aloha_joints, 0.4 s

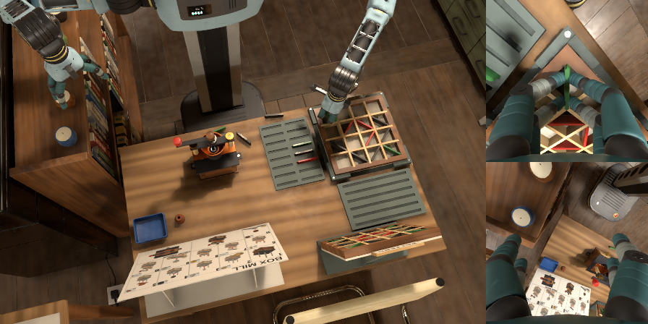R joints 97 102 -65 129 -70 115 91, 286 -394 353, 0 0 -100, -50 87 0, 112, tips 19 -66 131, 19 66 131, -19 66 131, -19 -66 131. L joints 68 75 -98 115 71 -66 -1, 374 322 35, 0 0 -100, -71 71 0, 0, tips 19 8 129, 19 -8 130, -19 -8 130, -19 8 130. Torso joints 750. Base. Camera 930 -83 1232, -35 6 -93, 22 97 -2
[1.183, 1.314, -1.714, 2.004, 1.246, -1.152, -0.015, 0.00, 0.019, 0.008, 0.129, 0.019, -0.008, 0.130, -0.019, -0.008, 0.130, -0.019, 0.008, 0.130, 1.686, 1.781, -1.135, 2.246, -1.226, 2.005, 1.587, 1.00, 0.019, -0.066, 0.131, 0.019, 0.066, 0.131, -0.019, 0.066, 0.131, -0.019, -0.066, 0.131, 0.750, 0.000, 0.000, 0.000]

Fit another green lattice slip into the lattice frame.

[1.183, 1.314, -1.714, 2.004, 1.246, -1.152, -0.015, 0.06, 0.019, 0.012, 0.130, 0.019, -0.012, 0.130, -0.019, -0.012, 0.130, -0.019, 0.012, 0.131, 1.686, 1.782, -1.135, 2.247, -1.226, 2.005, 1.587, 1.00, 0.019, -0.066, 0.131, 0.019, 0.066, 0.131, -0.019, 0.066, 0.131, -0.019, -0.066, 0.131, 0.750, 0.000, 0.000, 0.000]
